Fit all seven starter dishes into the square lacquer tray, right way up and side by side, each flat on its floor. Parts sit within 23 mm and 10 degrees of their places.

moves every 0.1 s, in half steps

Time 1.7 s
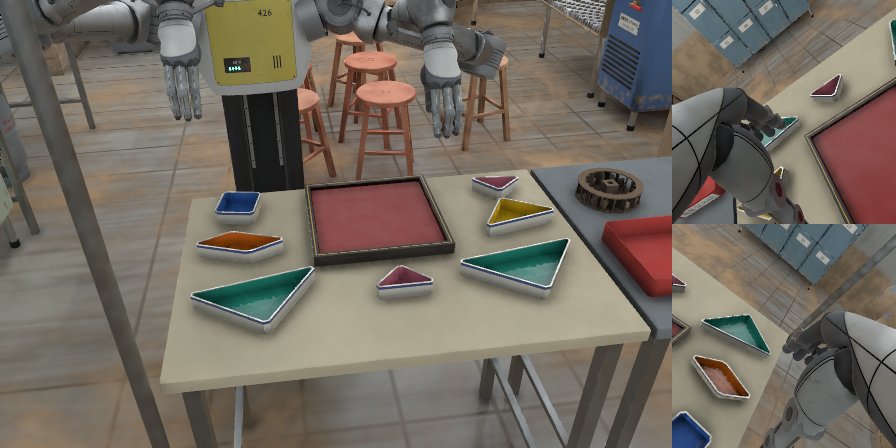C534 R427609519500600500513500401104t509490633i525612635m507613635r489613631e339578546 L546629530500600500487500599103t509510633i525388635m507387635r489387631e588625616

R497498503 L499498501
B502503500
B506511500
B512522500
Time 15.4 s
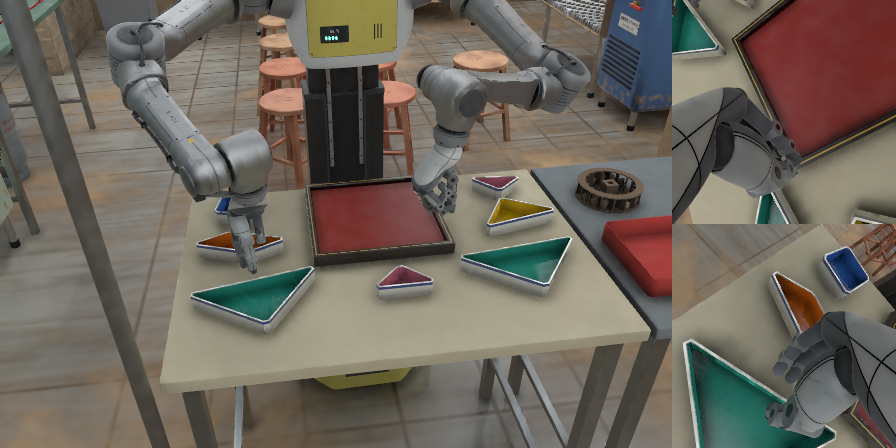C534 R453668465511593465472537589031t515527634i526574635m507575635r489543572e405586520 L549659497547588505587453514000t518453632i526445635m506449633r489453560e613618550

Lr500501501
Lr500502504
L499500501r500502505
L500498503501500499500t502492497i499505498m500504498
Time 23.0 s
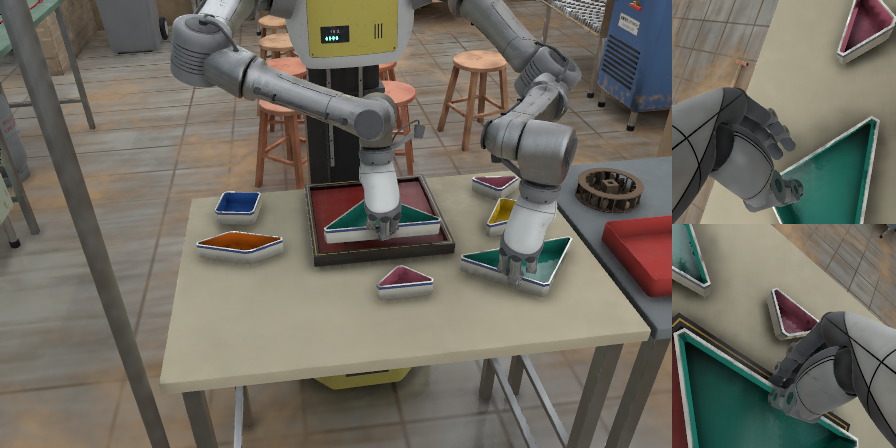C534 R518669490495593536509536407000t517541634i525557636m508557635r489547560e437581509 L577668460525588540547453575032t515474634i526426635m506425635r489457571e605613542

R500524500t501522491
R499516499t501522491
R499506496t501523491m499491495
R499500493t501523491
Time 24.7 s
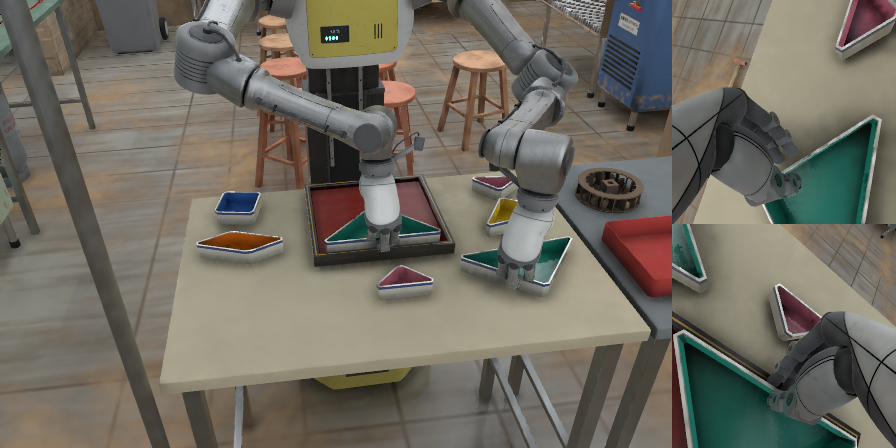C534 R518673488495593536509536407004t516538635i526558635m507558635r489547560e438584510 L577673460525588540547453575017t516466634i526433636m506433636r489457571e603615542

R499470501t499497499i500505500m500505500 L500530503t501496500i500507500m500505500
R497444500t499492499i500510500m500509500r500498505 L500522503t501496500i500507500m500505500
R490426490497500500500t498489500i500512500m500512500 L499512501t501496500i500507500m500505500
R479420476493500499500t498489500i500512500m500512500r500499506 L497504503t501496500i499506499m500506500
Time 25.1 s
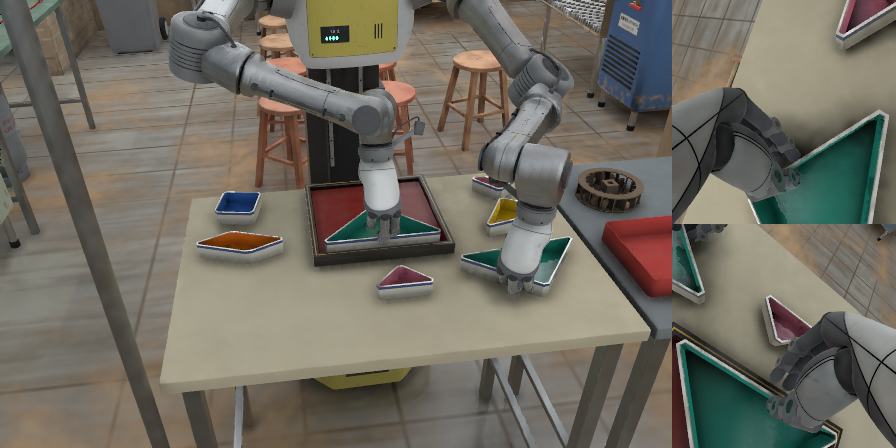C534 R517663487495594535509535407019t516532634i526567635m507567635r489545564e436578509 L577678460525588540547453575006t516462635i526441636m506439636r489457571e602617542

R461434454487500498500t499494500r500499506 Lt500500499i499503499m500506500
R442460433482500498500t500498500r500499505 Lt500497499i499503499m500501499
R433482420477500497500r500498504 Lt501489497i499506498m500503498r500500499
R433494417477500494500r500499502 Lt502479494i498509497m500506496r500500497
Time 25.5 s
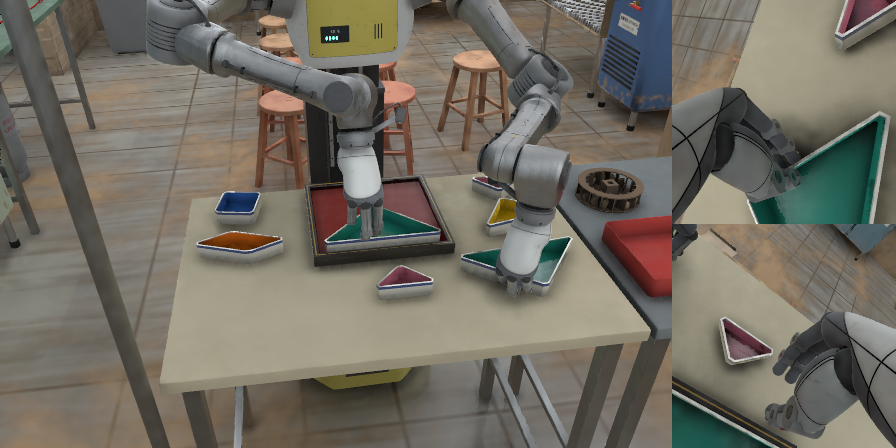C534 R507654473497597523509523403032t515526634i526574635m507575635r489544570e426571511 L577679460525588540547453575003t516462635i526443636m507442635r489457571e602617542

R444498432480498497500 Lt503475490i497511495m499509495
R459498453486500497500 Lt502476491i497512495r500500497
R478498474490500499500 Lt502476491i497513495m499510495r500500497
Lt502476491r500500497
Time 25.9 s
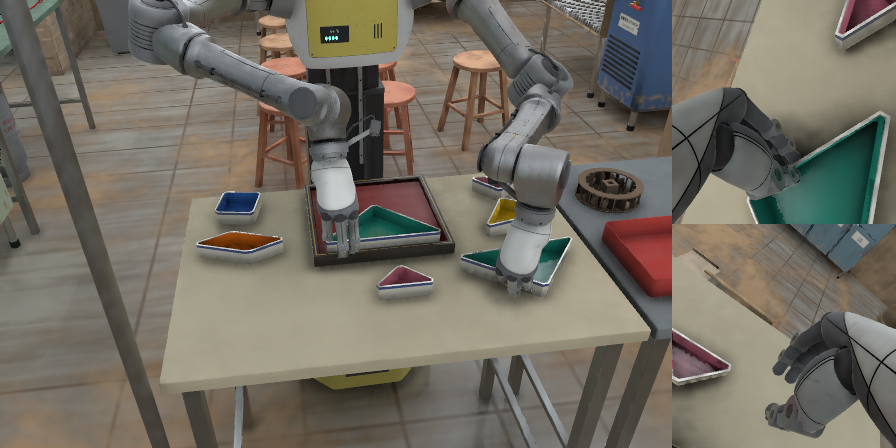C534 R498654461499599512510512401032t515526634i526575635m507575635r489543571e419571513 L577679460525589539547453575001t517460635i526444636m506443634r489457567e602617543

R499500501 L500492503t502476490r500500497
L500482503t502476490r500499497
L499462504501502499500t502476490r500499497
L496440507501504499500t502476490i496511495r500499497
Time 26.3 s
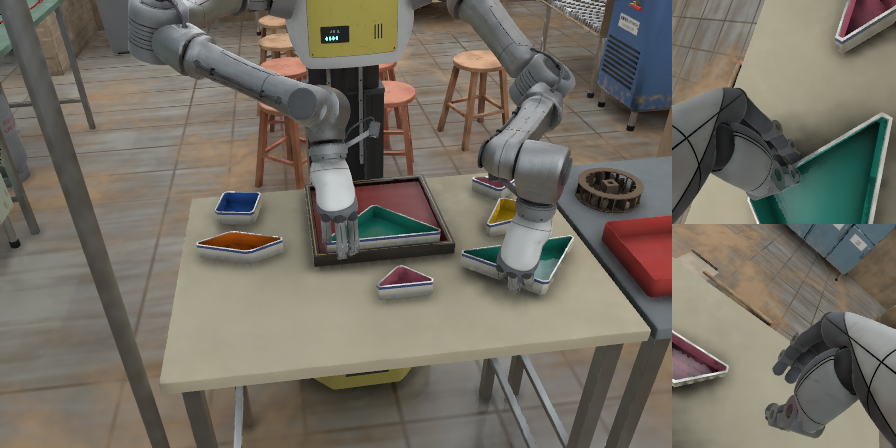C534 R498654461499599512511512401032t515526634i526575635m507575635r489543571e419572513 L577676460525588539547453575001t517461634i527444636m506443635r489456563e603617543

L487428518500510500500t502476490
L474424537500522500500t502476490r500499498
L457438559501536499500t502476490
L440460582504550499500t502476491i497512495r500498499e521500513
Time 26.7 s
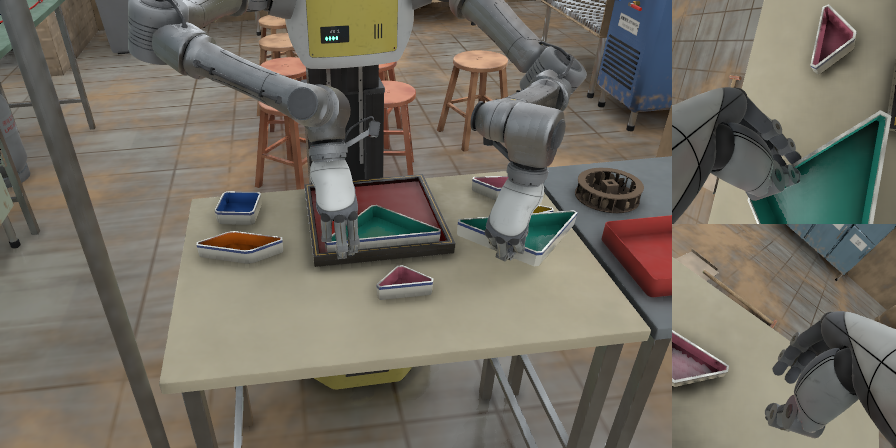C534 R498654461499599512510512401032t515526634i526575635m507575635r489543571e419571513 L572662467531589534558454567000t517460634i526444636m506443635r489455561e609614545

R499498501 L429482598504562499500t502476491e520508517
L423492607503568500500t502476491
L420496610503568500500t502476490
L420498613504568499500t502476490
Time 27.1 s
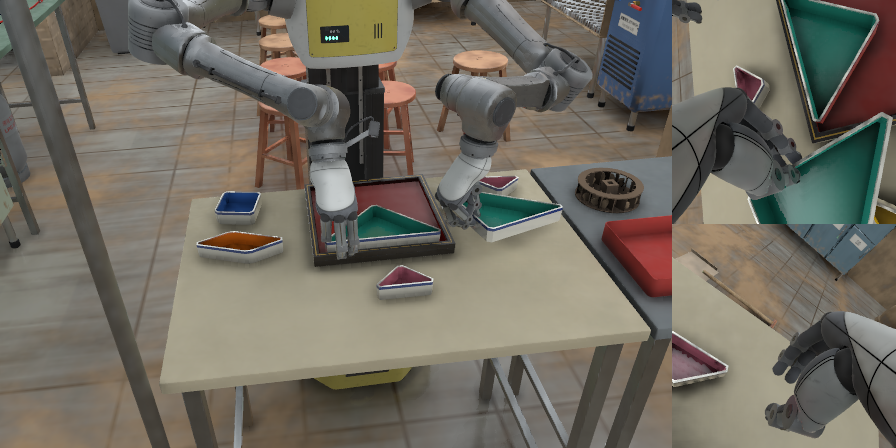C534 R498654461499599512510512401032t515526634i526575635m507575635r489543571e419572513 L557659487543589516582454534001t517461635i527444636m507443635r489453560e614617550

L421498611504570499500t502476490
L421500611504570499500t502476490
L423500613503570500500t502476490
L423500613503568500500t502476490
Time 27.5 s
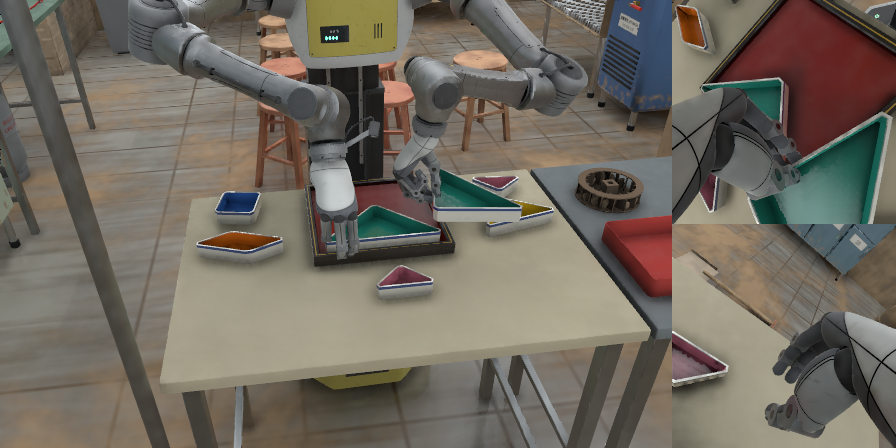C534 R498654461499599512510512401032t515526634i526575635m507575635r489543571e419572513 L541659509546588493588453489001t517460634i527444636m507443635r489453560e612620550

L427500608501566499500t502476490
L430502600501562499500t502476490e469486471
L444506583503552497500t502476490e471480470
L461508561503538497500t502476490e475492480
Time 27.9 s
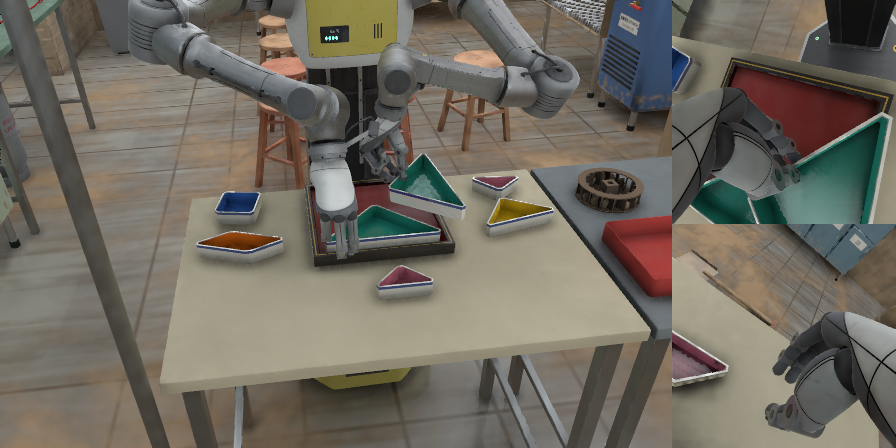C534 R498654461499599512510512401032t515526634i526575635m507575635r489543571e419572513 L527660529540588474574452453001t517460634i527444636m507443635r489453560e606619546

L476506538503522500500t502476490
L487502518501510501500t502476490
Lt502476490
Lt502476490
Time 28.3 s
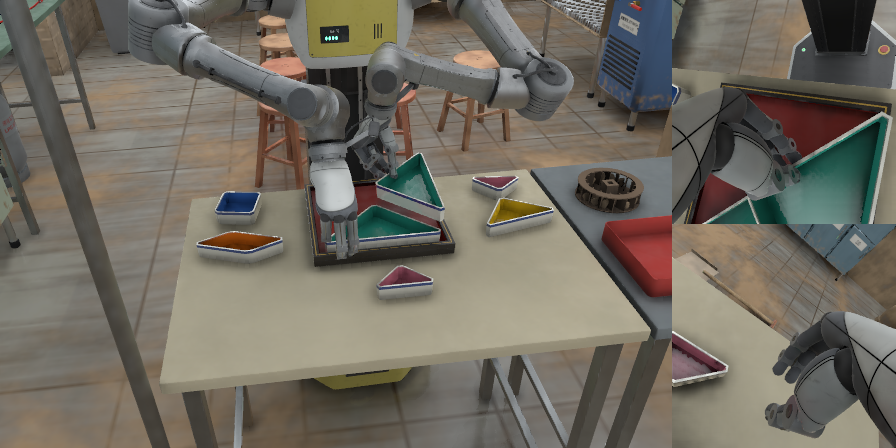C534 R498654461499599512510512401032t515526634i526575635m507575635r489543571e419572513 L523662533536589471569454444001t517460634i527444636m507443635r489453560e604620545

Lt502476490
L500498503499500499500t502476490
Lt502476490
Lt502476490
Lt502476490
Lt502476490
R503498503 L501496501t502476490
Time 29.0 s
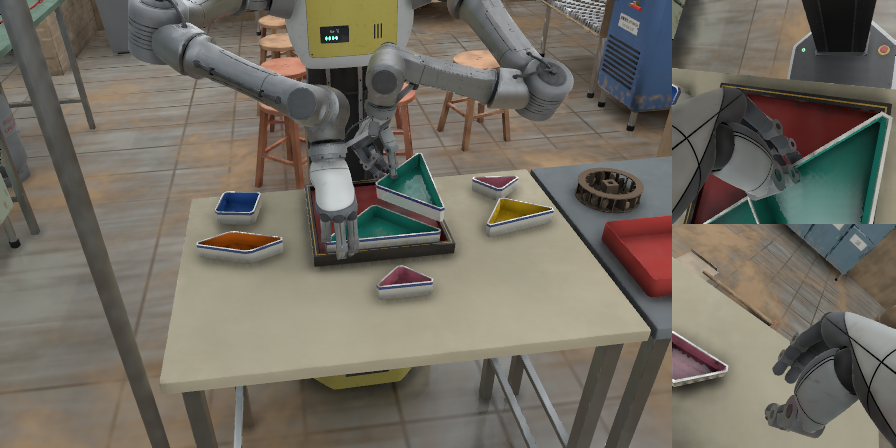C534 R498654461499599512510512401032t515526634i526575635m507575635r489543571e419572513 L523662533536589471569454445001t517460634i527444636m507443635r489453560e604620545

Lt502476490
L501498501t502476490
Lt502476490
Lt502476490
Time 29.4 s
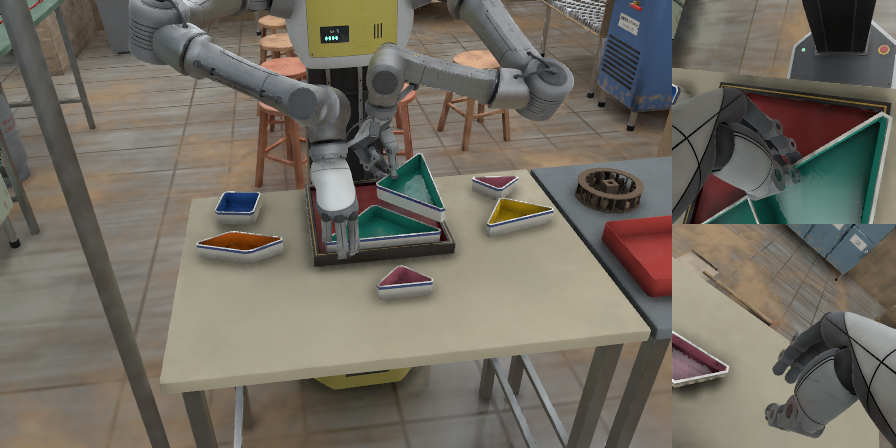C534 R498654461499599512510512401032t515526634i526575635m507575635r489543571e419572513 L523662533536589471569454445001t517460634i527444636m507443635r489453560e604620545

Lt502476490
L499496504t502476490
L497498506497498500500t502476490
L497504508496496501500t502476490
L496510510496496501500t502476490
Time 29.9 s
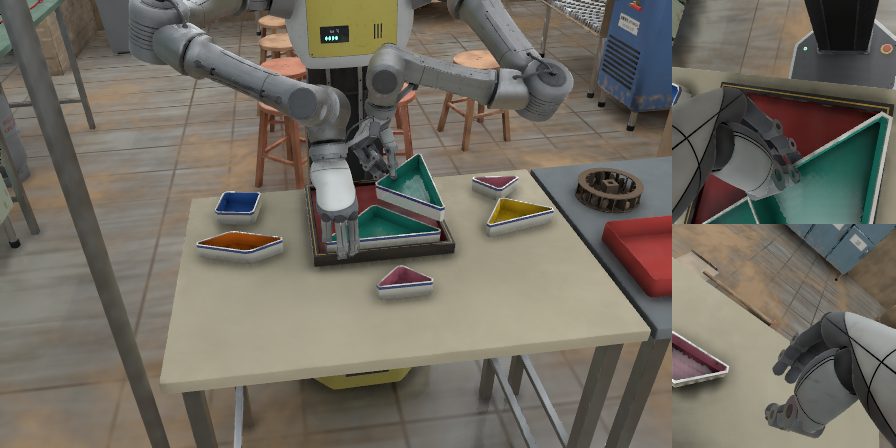C534 R498654461499599512510512401032t515526634i526575635m507575635r489543571e419572513 L523662534536589470570454446001t517460634i527444636m507443635r489453560e604621546

L497520508t502476490
L497526506t502476490
L500530503t502476491
L500530503t502476490
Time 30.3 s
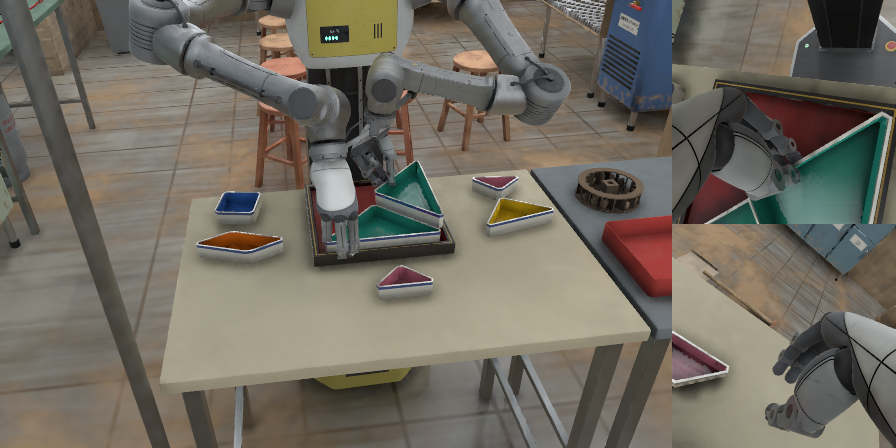C534 R498654461499599512510512401032t515526634i526575635m507575635r489543571e419572513 L522668535536588470571453447000t517460634i527444636m507443635r489453560e604624548

L501524501t502476490
L503518500t502476490
L504508496t502476490
L506502492t502476490
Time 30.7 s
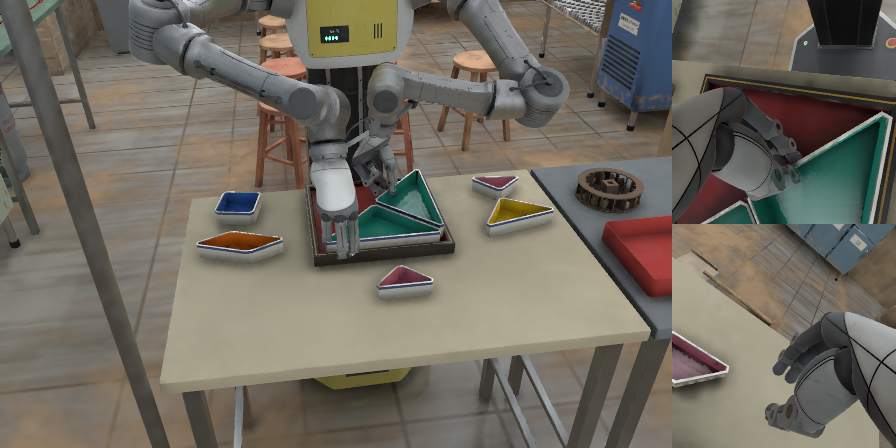C534 R498654461499599512510512401032t515526634i526575635m507575635r489543571e419572513 L523673534536588470571453447001t517461634i527444636m507443635r489453560e605626550

L506498492t502476490
L506498494t502476490i496512495
L503500497t502476490
L503502500t502476491
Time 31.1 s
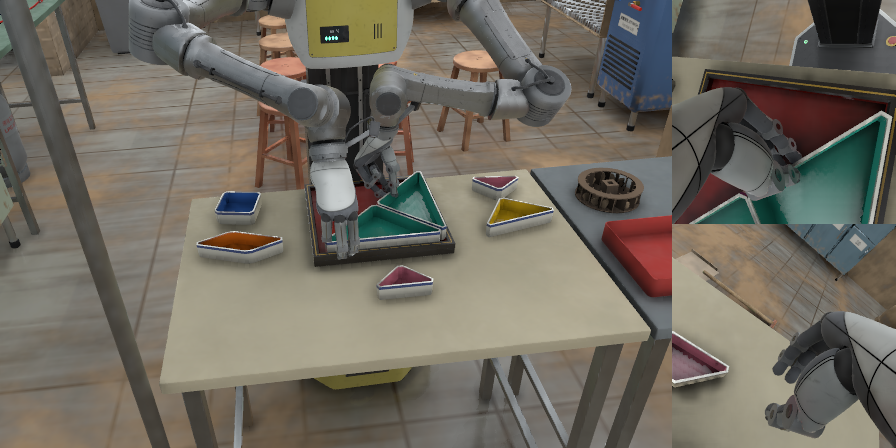C534 R498654461499599512510512401032t515526634i526575635m507575635r489543571e419572513 L524673532535589470571454447001t517460634i527444636m507443635r489453560e605626550

Lt502476491
Lt502476491
Lt502476491
Lt502476490
L503500503500498500500t501482493i496510496m500507496
R507498501 Lt500494498i499503499m500503499
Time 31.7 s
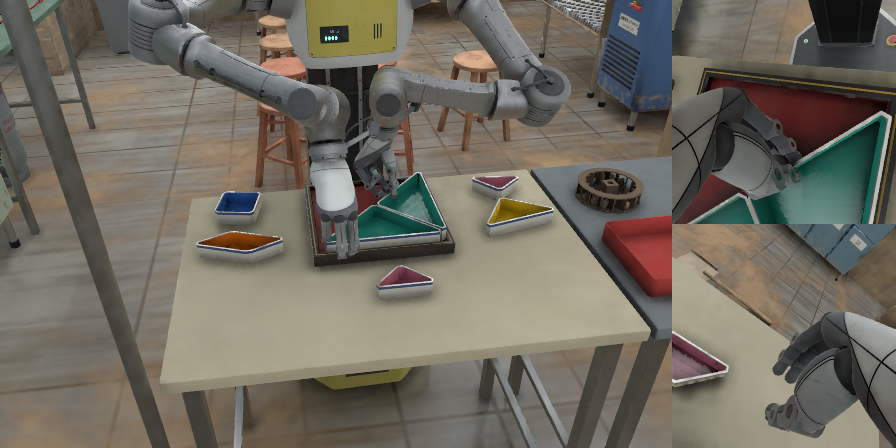C534 R498654461499599512510512401032t515526634i526575635m507575635r489543571e419572513 L524674532535589470571454447001t517460634i527444636m507443635r489453560e606626550

R518500499 L503500503t500501500i500499500m500499500
R544506496 L503500503
R571514492 Li500499500m500499500
R593522489 L503494503t500500499i500499500m500499500
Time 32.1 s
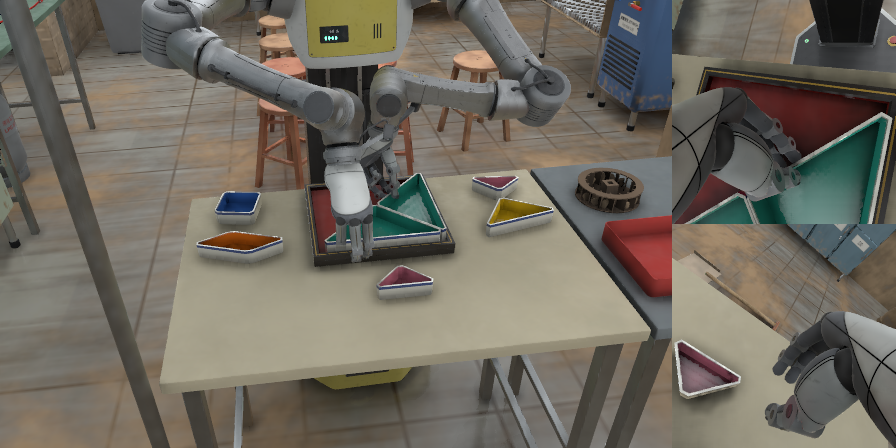C534 R506656459499599512511512401032t515526634i526575635m507575635r489543571e428574511 L524674532536589470571454448004t516462635i527442636m507441635r489453560e606626550

R600528488 L503486503t500502500i500497500m500496500
R586538491 L503464503500502500500t499506500i501489501m500492500r500501503
R564546493 L507444501500504500500t499509500i499487499m500489500r500501506
R534546497 L523436500501514501500t498510500i499486499m500489500
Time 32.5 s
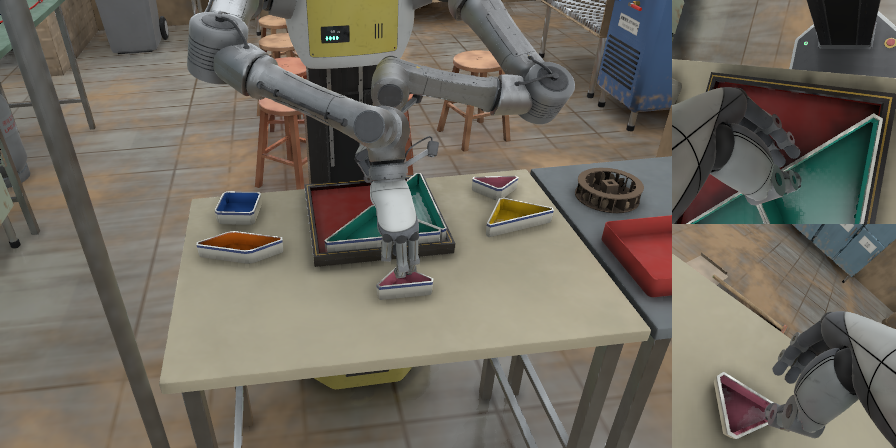C534 R524664457499599513510513401032t515526634i526575635m507575635r489543571e446581509 L525667532535589470571454447017t516467635i527433637m507434635r489454563e606623548

R513538499 L544440499503526503500t499508500m500491501r500501506
R503522500 L578458496506542503500t499504500i499496500m500495500r500502505e571454520
R500510503 L606480494507556501500t500501500r500502504
L625494492507566501500
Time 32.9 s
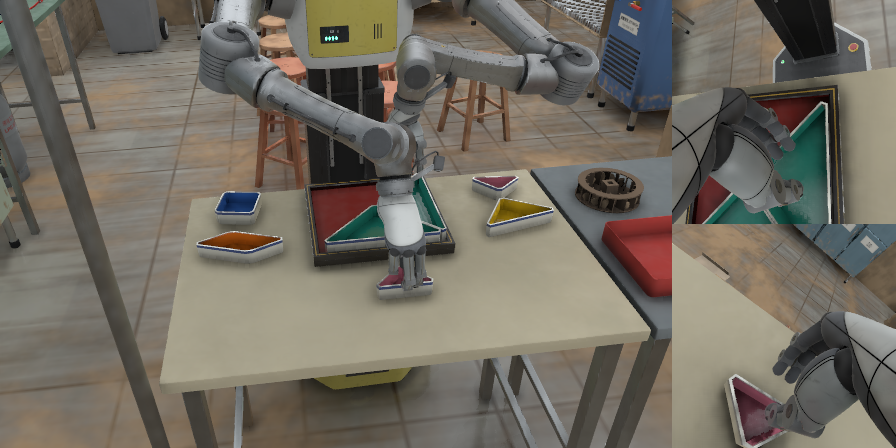C534 R526670457499599512510512401032t515526634i526575635m507575635r489543571e449585509 L539659531523590464553457427033t514474634i526425635m507425635r489456570e620613552

L630500490510570501500r500500501
L630502490511570500500r500500501
L630502490510570499500
L630506487509570497500
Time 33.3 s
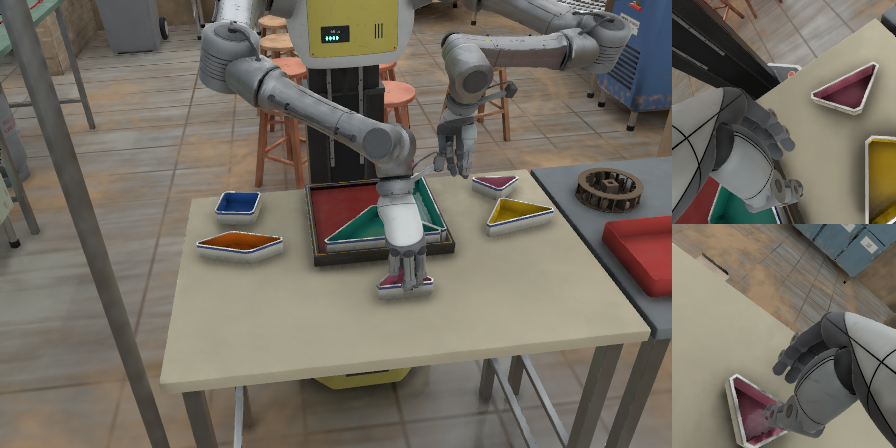C534 R526670457499599512510512401032t515526634i526575635m507575635r489543571e449585509 L566659529503593463511463408032t515474634i525425636m507425635r489457571e638601565

L627512487509570497500
L617524488509564494500
L602534492506556494500
L571536495504540496500
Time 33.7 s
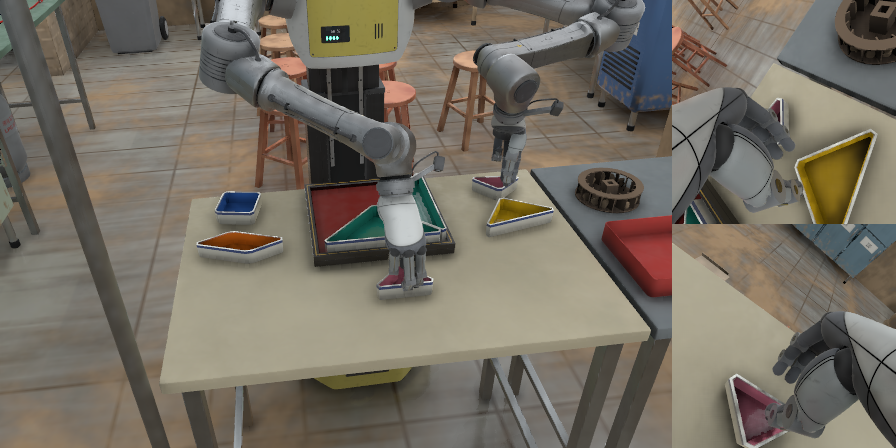C534 R526670457499599512510512401032t515526634i526575635m507575635r489543571e449585509 L590664526488595470467468411032t515474634i525425636m507425635r489457571e647594576

L542532497501524496500
L518522499501510496500
hold
L499500501
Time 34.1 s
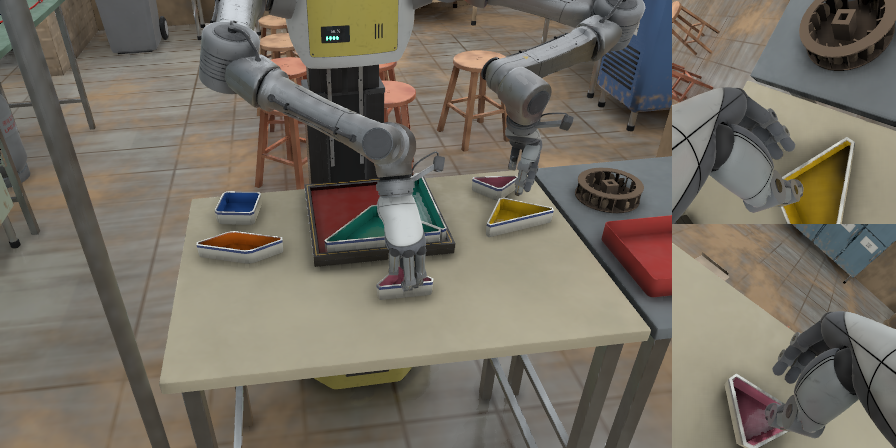C534 R526670457499599512510512401032t515526634i526575635m507575635r489543571e449585509 L596669525487595473457470415032t515474634i525425636m507425635r489457571e648595578

hold
hold
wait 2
R496498501 L496498501
hold
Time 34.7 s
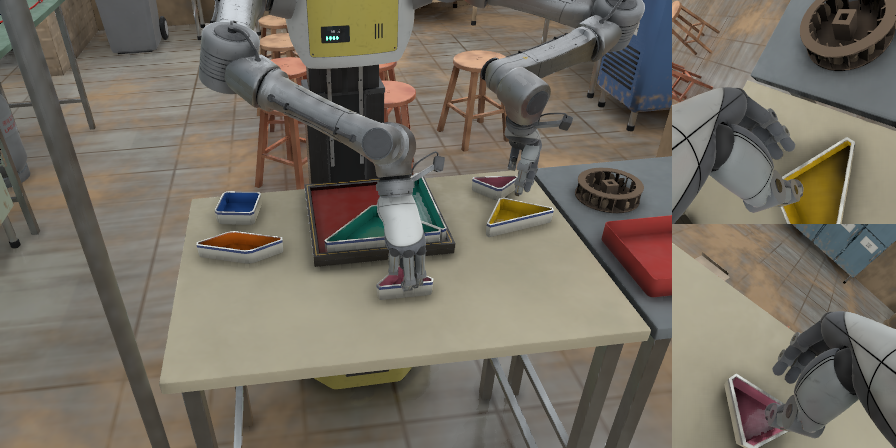C534 R526670456499599512510512401032t515526634i526575635m507575635r489543571e449585509 L596669526487595473458470415032t515474634i525425636m507425635r489457571e648595577

hold
hold
R497502503t500502500i500497500m500497500
R497506503t501504500i500495500m500495500
R497514503
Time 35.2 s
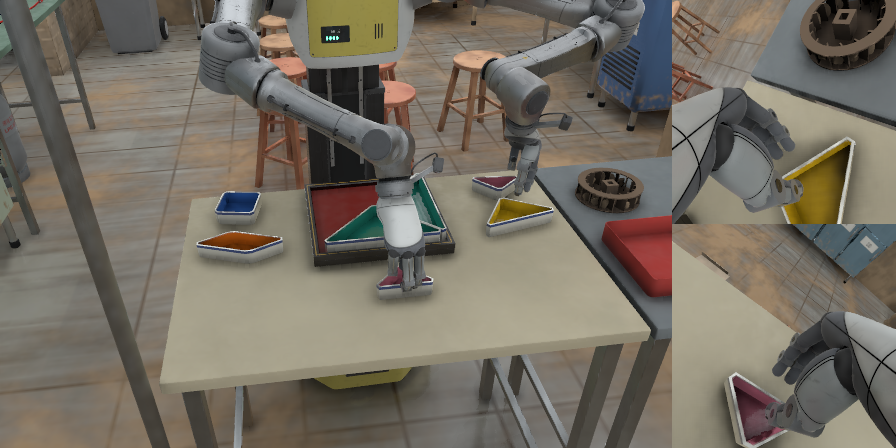C534 R526671457499599512510512401028t515528634i526572635m507572635r489543571e449585509 L595669526487595473458470415032t515474634i525425636m507425635r489457571e648595577

R499520501t500503500i500495500m500495500
R499524501t500503500i500495500m500495500
R499524501i500495500m500495500
R499520504t500503501i500495500m500495500
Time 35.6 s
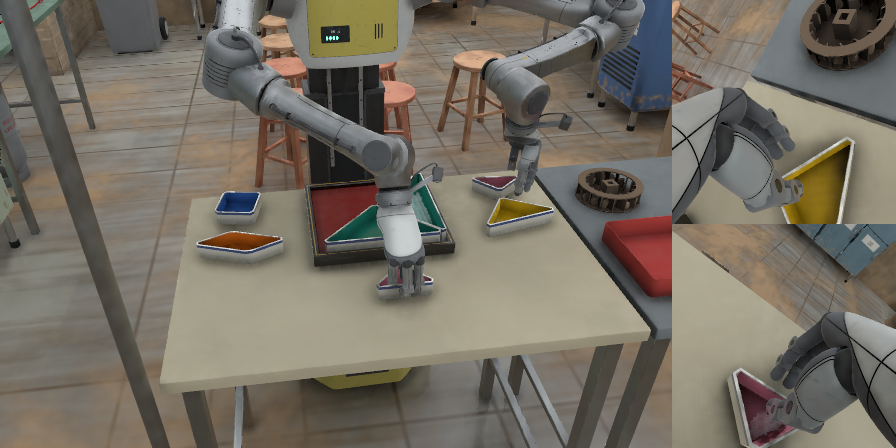C534 R526676456499599512510512401018t515532634i526566635m507566635r489543571e450588510 L596669525487595473458470415032t515474634i525425636m507425635r489457571e648595577

R499514504t500503500i500495500m500495500
R497506503t501504500i500495500m500495500
Rt501505500i500494500m500495500
Ri500494500m500495500
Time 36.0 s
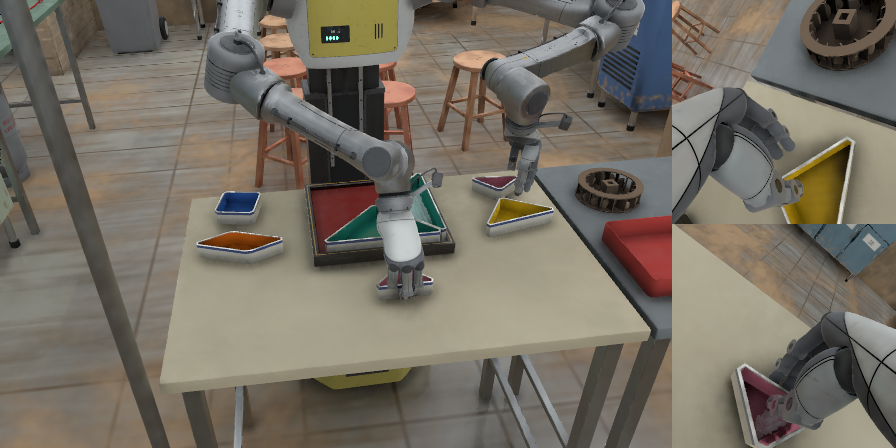C534 R526678457499599512510512401008t516536634i526560636m507560635r489543571e450590510 L595669526487595473458470415032t515474634i525425636m507425635r489457571e648595577

R499498501t501504500i500494500m500495500
Rt501505500m500496500
Rt500503500
Rt500505498i499497498m500498498
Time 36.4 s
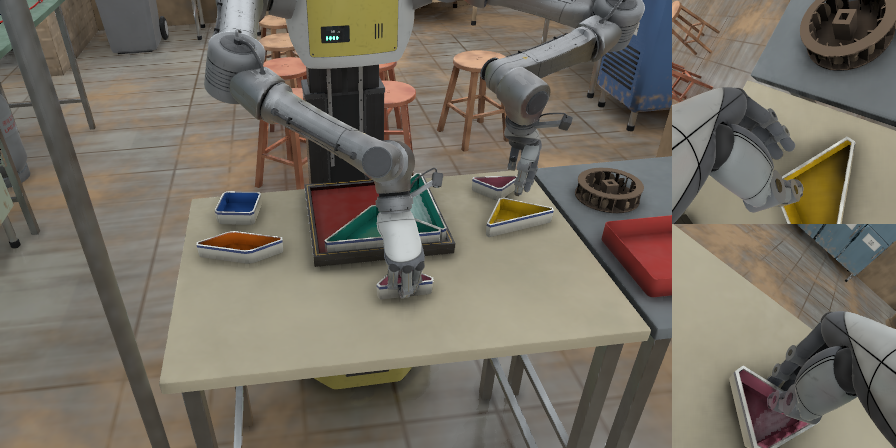C534 R526678457499599512510512401001t516538635i526556636m507556636r489543571e450590510 L596669526487595473458470415032t515474634i525425636m507425635r489457571e648595577

Rt501511496i498494497m499496497r500500497
Rt501515494i498493497m499494496
Rt501514495r500500497
R497492503t501514495r500500497
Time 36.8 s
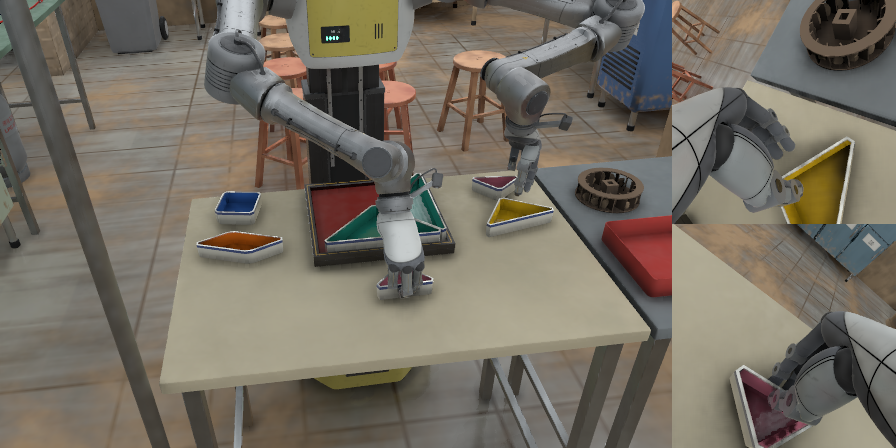C534 R526679457499599512510512401000t517540634i526555636m506556635r489543568e450590510 L595669525487595473458470415032t515474634i525425636m507425635r489457571e648595577

R497486503t501513496r500500497
R497466503t501513496r500500497
R496448504500502500500t501513496r500501497
R490432510500508500500t501513495r500501497
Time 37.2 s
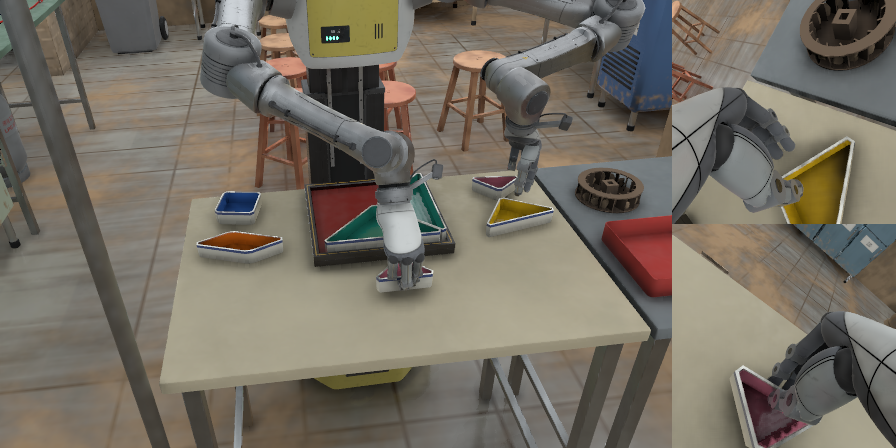C534 R526673457499599512510512401000t517540634i526555636m506556635r489544564e449586509 L595669525487595473458470415032t515474634i525425636m507425635r489457571e648595577

R480428520500518500500t501513495r500501497
R464440538501536501500t501513495
R450458552501550501500t501513496r500501498
R439478563501562501500t500513496
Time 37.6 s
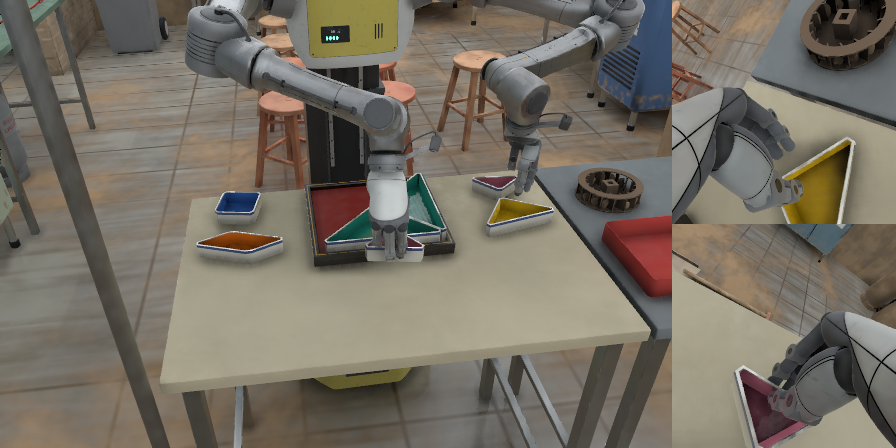C534 R519660463502599511487511402000t517540634i526555636m506556635r489545561e443576509 L596669526487595473458470415032t515474634i525425636m507425635r489457571e648595577

R433492572501568501500t500513496r500502499
R430498574501572501500t500513495
R430500574501572501500t500513495
R430500574501572501500t500513495
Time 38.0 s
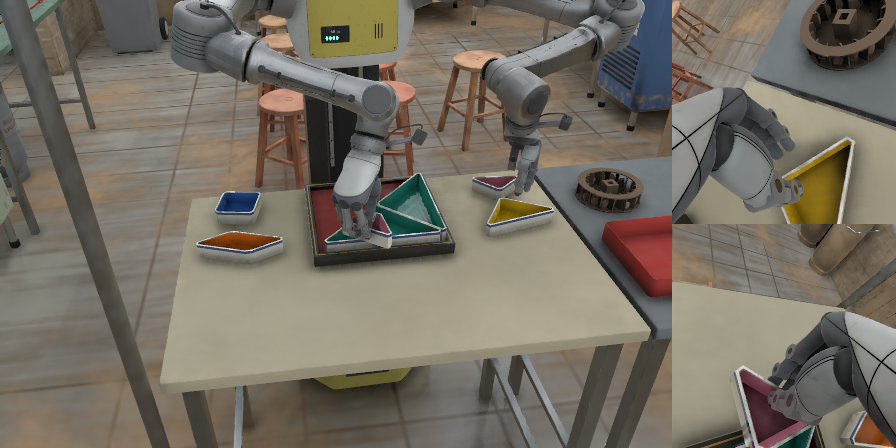C534 R506659478508599508441511420000t517540634i526555636m506556635r489547560e437575509 L595669525487595473458470415032t515474634i525425636m507425635r489457571e648595577

R430500574503572503500t500513496
R429500573504572501500t500513496
R432502573503570500500t500513496i498493497m500495498e469510505
R437506567501564501500t500513496e476498504
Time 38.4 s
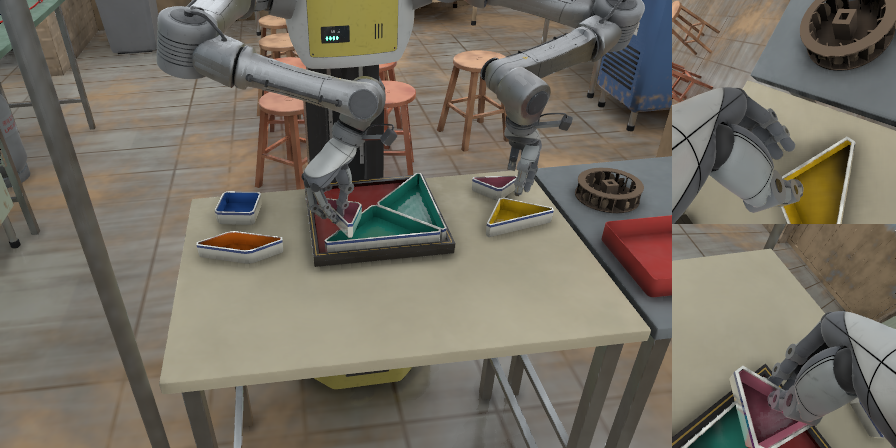C534 R492660493512599504409512460000t517540634i526555635m507556635r489547560e430577510 L595669525487595473458470415032t515474634i525425636m507425635r489457571e648595577

R449508556503554503500t500513495e483492503
R464508538504538501500t500514495e489494503 L499498501
R477508522503522500500t500514495m499494497e496494501
R489504511501510501500t500513495e500500500
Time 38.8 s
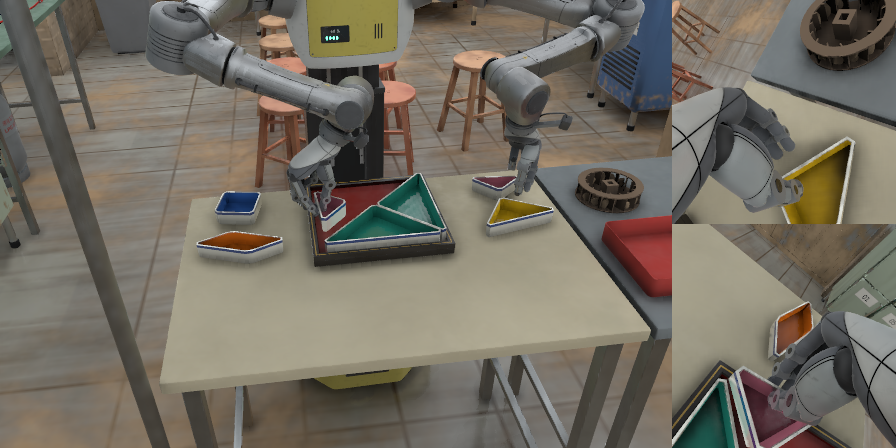C534 R484661501512599501401512488000t517540634i526555635m507556635r489547560e427575511 L595669525487595473458470415032t515474634i525425636m507425635r489457571e648595577

Rt500513495e504500499
Rt500513495
Rt500513496
Rt500514496
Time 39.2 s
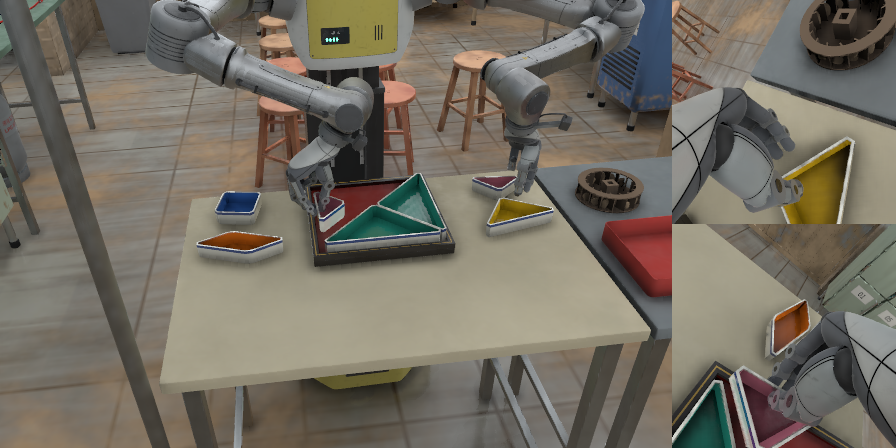C534 R484662501511599501401511489000t517540634i526555635m507556635r489547560e427575511 L595669525487595473458470415032t515474634i525425636m507425635r489457571e648596577

R499498504t500514496
R497502506500502500500t500514496
R497508508500504503500t500514495
R499516510500504503500t500514495
